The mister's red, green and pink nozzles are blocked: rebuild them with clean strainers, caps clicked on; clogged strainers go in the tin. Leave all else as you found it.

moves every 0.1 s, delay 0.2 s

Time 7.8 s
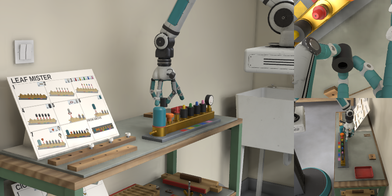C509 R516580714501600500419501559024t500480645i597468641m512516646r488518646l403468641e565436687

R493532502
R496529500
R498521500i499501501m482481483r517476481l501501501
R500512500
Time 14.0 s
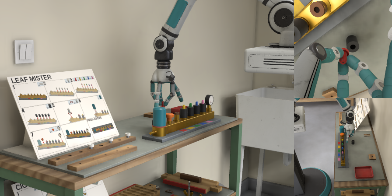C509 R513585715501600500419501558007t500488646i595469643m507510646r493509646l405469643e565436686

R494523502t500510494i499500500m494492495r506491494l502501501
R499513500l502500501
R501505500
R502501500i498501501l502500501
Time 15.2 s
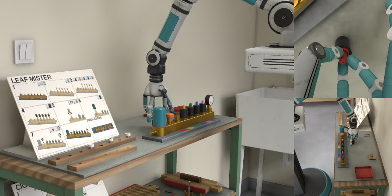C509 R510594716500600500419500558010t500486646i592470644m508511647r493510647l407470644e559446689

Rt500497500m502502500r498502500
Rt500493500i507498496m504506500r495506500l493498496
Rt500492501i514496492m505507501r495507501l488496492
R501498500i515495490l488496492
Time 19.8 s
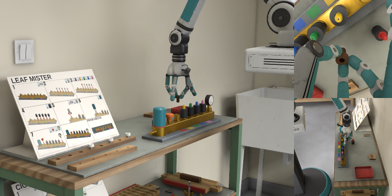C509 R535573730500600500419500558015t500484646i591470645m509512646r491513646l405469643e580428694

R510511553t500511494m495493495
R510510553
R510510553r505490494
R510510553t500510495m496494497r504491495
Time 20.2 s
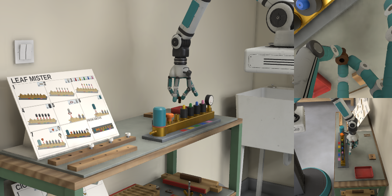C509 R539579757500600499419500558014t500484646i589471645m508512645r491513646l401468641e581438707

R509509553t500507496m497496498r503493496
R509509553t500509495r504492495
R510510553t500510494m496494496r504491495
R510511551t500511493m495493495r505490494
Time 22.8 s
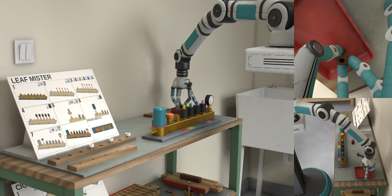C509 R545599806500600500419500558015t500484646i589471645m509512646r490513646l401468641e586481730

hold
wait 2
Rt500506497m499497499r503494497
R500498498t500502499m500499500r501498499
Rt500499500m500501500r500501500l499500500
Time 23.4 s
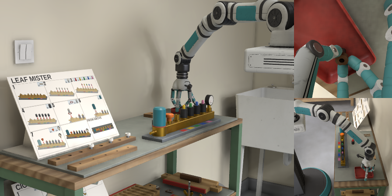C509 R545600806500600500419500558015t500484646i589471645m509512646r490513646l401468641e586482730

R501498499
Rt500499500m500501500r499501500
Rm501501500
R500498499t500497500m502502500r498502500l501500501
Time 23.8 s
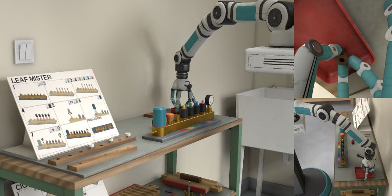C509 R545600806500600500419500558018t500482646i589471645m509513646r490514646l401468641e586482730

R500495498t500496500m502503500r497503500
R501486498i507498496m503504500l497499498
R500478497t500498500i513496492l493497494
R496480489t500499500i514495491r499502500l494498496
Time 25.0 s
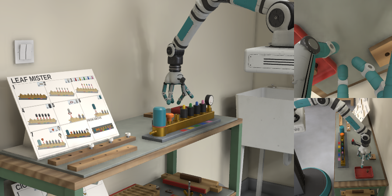C509 R532588778500600500418500557030t500477646i612464631m513519646r486519646l388464630e577455716

R477496449499498500500
R477497450499498500500
R477499449499498500500l498499498
R477500449500498500500
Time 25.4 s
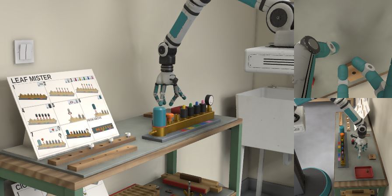C509 R521587755500600500416500554030t500477646i613463629m513519646r486519646l389464631e570448705

R476499450500498500500
R476499450499498501500l499500499
R477500450499498501500
R477500450499498500500
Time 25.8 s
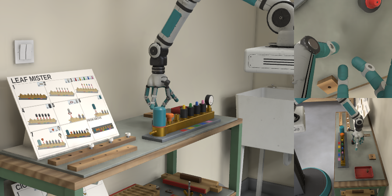C509 R509587730500600500414500551030t500477646i613463629m513519646r486519646l387463629e563445694

R476501450500498500500
R476502450500498500500
R477502450499498500500l498499498
R478502450499498501500
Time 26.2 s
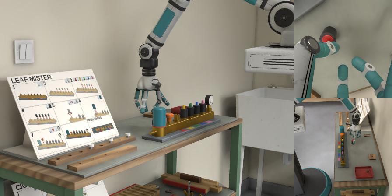C509 R498588708501600501413500549030t500477646i613463629m513519646r486519646l389464631e556445682

R480503450499498501500
R482503449500498500500l500500499
R484503448500498500500
R487503448
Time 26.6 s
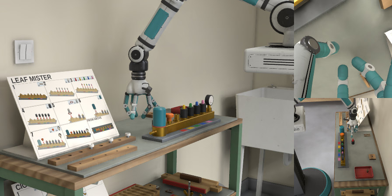C509 R488589685501600501411500546030t500477646i613463629m513519646r486519646l387463629e551447670

R491503452499498501500
R494502463l498499498
R497500476499499500500l498499498
R499499489
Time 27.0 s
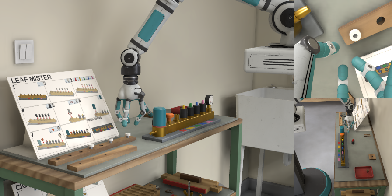C509 R484591666500600501410500544030t500477646i613463629m513519646r486519646l391465633e548449659

Rl496499496
R501499500
hold
hold
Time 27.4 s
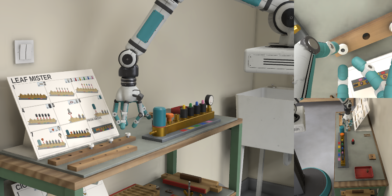C509 R483591661500600500410500544030t500477646i613463629m513519646r486519646l391465633e548450657

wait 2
R502499501
R502499502
R502499502
hold
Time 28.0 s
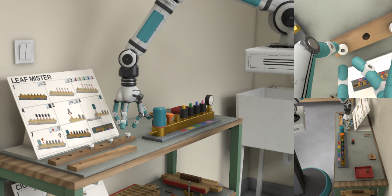C509 R483591662500600500410500544030t500477646i613463629m513519646r486519646l391465633e548450657

hold
R500509502
R498518504
R499519503
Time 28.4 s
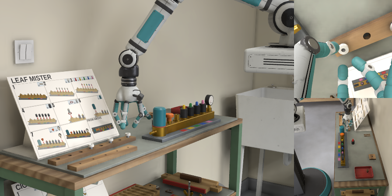C509 R483593662500600500410500544030t500477646i613463629m513519646r486519646l391465633e547451657

R500515501
R502509501
hold
hold
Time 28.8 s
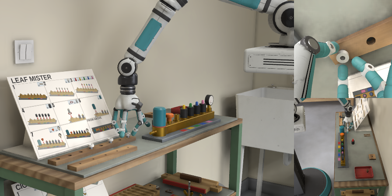C509 R482600663500600500410500544030t500477646i613463629m513519646r486519646l391465633e545457658

R501499500
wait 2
R501500501t500501500r501499500
Rt500504500m498497500r503497500
Rm496494500r505494500
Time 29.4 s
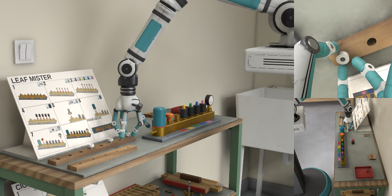C509 R482600663500600500410500544030t500477646i613463629m513519646r486519646l391465633e545457658

Rt500504500m495493500r502497500
Rt500504500m498496500r503496500
Rt500504500m498497500r502496500
Rt500501500m500499500r500499500
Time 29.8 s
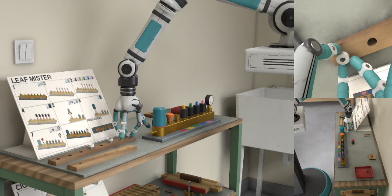C509 R482600663500600500410500544018t500482646i613463629m509513646r490515646l391465633e545457658

Rt500504497i499500501m497496497r502497497l497499497
Rt500509495i496501504m494493495r505494495l500500499
R502498500t500512493i493503507m493491494r507491494l503501503
R502489500t500509495i493503506m495493496r505493496l505501504
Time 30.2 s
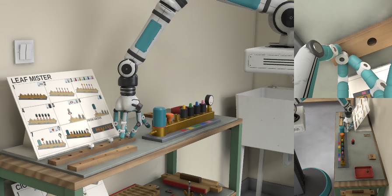C509 R482600663500600500410500544016t500483646i613463629m509512646r490513646l392465633e545457658

R502478502t500506497i492503506m496495497r504495497l504501503
R507468510i495502504l504501503
R514463518500501500500i498500502l503501502
R521463525500503500500t500507496r505495496
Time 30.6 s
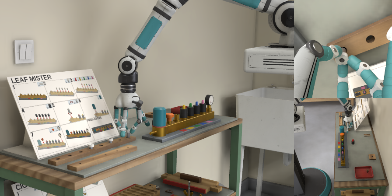C509 R483592664500600500410500544015t500484646i600468640m508512646r490513646l398466638e548450659

R526465529500504500500l502501501
R530469530500504500500t500509495i499500501m495493496r506494496l503501502
R534472530500503500500t500510495i497501502m494492495r506493495l504502503
R538477529500503499500t500510494i498501501r506492495l504502503
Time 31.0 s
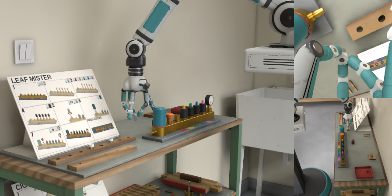C509 R492579675499600500412500548015t500484646i600467640m508512646r490513646l400467640e558435665

R541482527500504499500l502501501
R544488525501504499500i499501501r507492495l500500499
R546493525501504500500i497501502l500500499
R546498524500504500500t500508496i497501501m494493495r506493496l503501501
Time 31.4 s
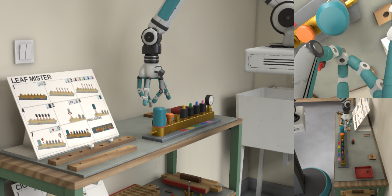C509 R509570687500600500415500552014t500485645i597468641m508512646r490513646l404469643e569424670

R544504522500503499500t500505497i500500499m496495496r505495496l506501503
R535514518500503499500i499500500l506502503
R524523514t500506497i496501502
R513523508r504496497
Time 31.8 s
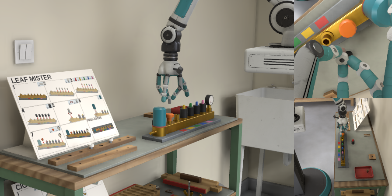C509 R528570697500600500418500557015t500484645i595469642m508512646r491513646l408470644e576421676

R505518504501501500500i496501502m496496497
R502509501i497501501
R501502500500500500500
R501499500r505496497
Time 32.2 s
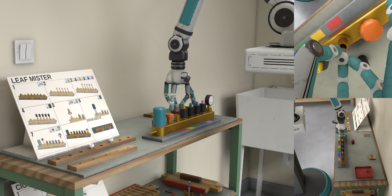C509 R532580700500600500419500558015t500484645i590471645m509512645r491513645l411471645e572425680

hold
hold
R500501500
R500502500
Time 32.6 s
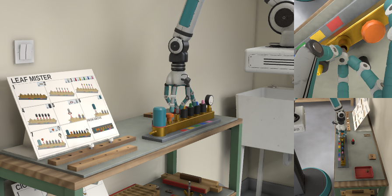C509 R532580700500600500419500558015t500484645i589471645m509512645r491513645l411471645e572425680

R501502500
R501502500
R501502500
R502502500
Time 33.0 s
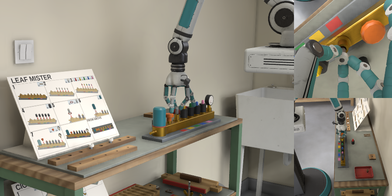C509 R532581700500600500419500558015t500484645i589471645m509512645r491513645l411471645e571426680

R502502500
R501502500
R501501500
R501502500
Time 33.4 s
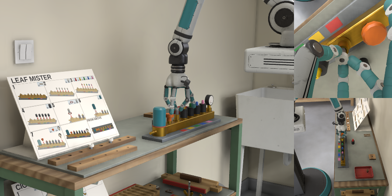C509 R532582700500600500419500558015t500484645i589471645m509512645r491513645l411471645e571427680

R502503501
R501504501
R501505500
R501505500
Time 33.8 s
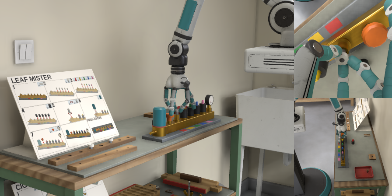C509 R532584700500600500419500558015t500484645i589471645m509512645r491513645l411471645e570428681

R501505500
R501504500
R501503500
hold
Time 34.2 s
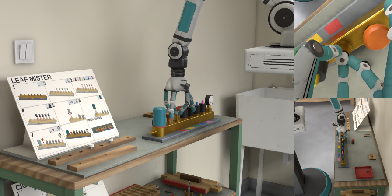C509 R532586700500600500419500558015t500484645i589471645m509512645r491513645l411471645e568430682

hold
R502499501r504495497
Rt500503499m498498499r502498499
R501499500t500499500m500501500r500501500
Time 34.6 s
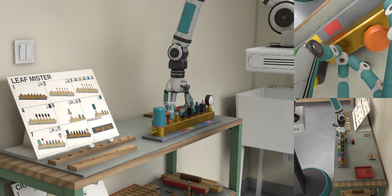C509 R532587700500600500419500558015t500484645i589471645m509512645r491513645l411471645e568430682

R501499500
Rm500501500r500501500
Rt500499500m501501500r500501500
R501498500t500498500m501501500r499502500
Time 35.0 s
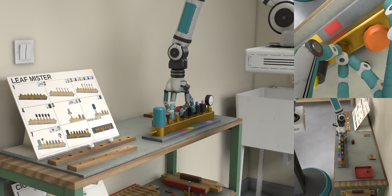C509 R532587700500600500419500558018t500482646i589471645m509513646r490515646l411471645e568430682

R501496500t500496500m502503500r498503500
R502488500i506498497m503504500l494498497
R501480501t500497500i513496493r498502500l487496493
R498474504t500498501i513496492m502503501l487496492
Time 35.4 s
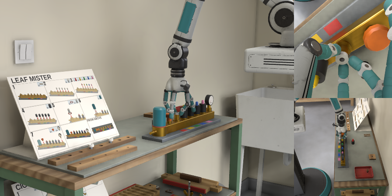C509 R532585700500600500419500558023t500480646i589471645m511515646r489517646l411471645e569429681

R495473508i513496491r498501501l487496491
R487478516i511496492l488496491
R480486523i508497494
R475499526i506498495l495498495
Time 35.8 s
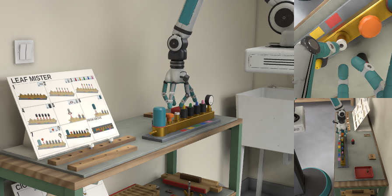C509 R530575702500600500419500558029t500477647i604466636m513518646r487518646l395466636e575423680

R473510525l498499498
R475521519i503499497
R479527511l497499497
R485523504
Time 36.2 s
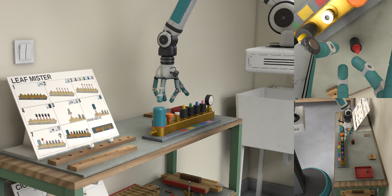C509 R517578714501600500419501558029t500477647i611464631m513518647r486519647l389464631e568432685

R491515501
R497507500
hold
hold
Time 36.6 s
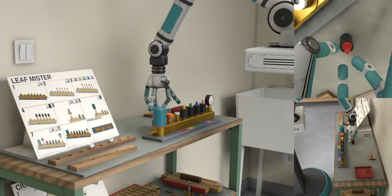C509 R512585715501600500419501558029t500477647i611464631m513518647r486519647l389464631e563439687

R497508502
R494517504
R496519503
R500515501
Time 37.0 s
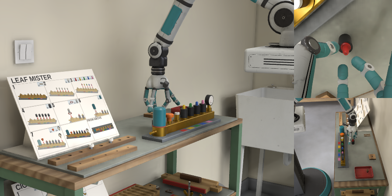C509 R510589716500600500419500558029t500477647i611464631m513518647r486519647l389464631e561443688

R502508500
R501502500
hold
hold
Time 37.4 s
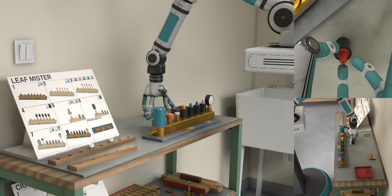C509 R510594716500600500419500558029t500477647i611464631m513518647r486519647l389464631e559446689

hold
Rt500504500m498497500r503497500l498499498
Rt500505500m497496500r503496500
R502499501t500505500m497496500r504495500
Rt500505500m497496500r503495500l499500499
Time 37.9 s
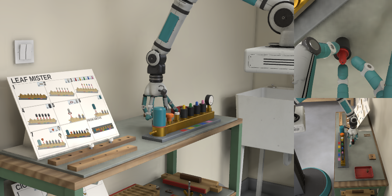C509 R510594716500600500419500558024t500480647i611464631m512517647r488517647l388463630e559446689

Rt500505500m497496500r503495500
Rt500505500m497495500r504495500
Rt500505500m497495500r504495500
Rt500502499m499498499r502498499
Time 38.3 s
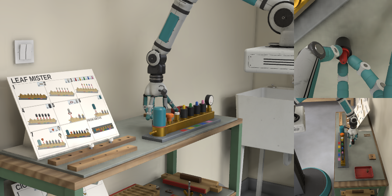C509 R510594716500600500419500558012t500486647i611464631m509512647r492511647l389464631e559446689

Rt500506496i500500499m496495496r504495496l500500499
R501500500t500511493i497501502m494492494r506492493l503501503
R502494499t500513492i494502505m493491493r507491493l506502505
R503482499t500512493i495502504l506502505
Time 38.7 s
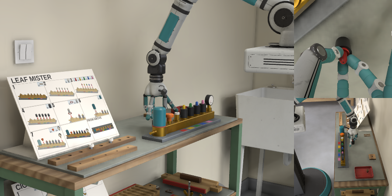C509 R510594716500600500419500558007t500488646i608465633m508510646r493509646l391465633e559446689

R509469496i496501503l506502505
R518461490i498501501l506502504
R527460483l504501503
R533465477
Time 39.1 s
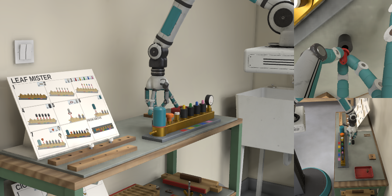C509 R514582714500600500419500558007t500489646i599468641m507510646r493509646l398467639e565435686

R535478475
R533495476i503499498
R526507481
R515513489
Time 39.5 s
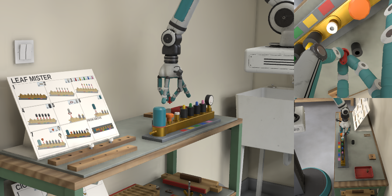C509 R528573703500600500419499558007t500489646i596469643m507510646r493509646l400468640e575423679

R507512495
R503506498
hold
hold
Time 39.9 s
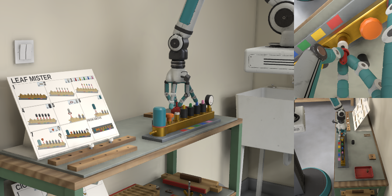C509 R532578700500600500419500558007t500489646i597469642m507510646r493509646l400467640e574424679

hold
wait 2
R502501501
R502503502
R501504501
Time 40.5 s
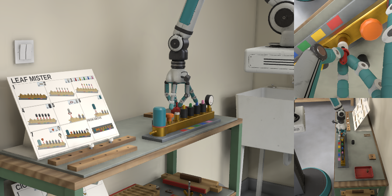C509 R532578700500600500419500558007t500489646i597468642m507510646r493509646l400467640e573424679

R501504500
R501505500
R501505501
R501505501
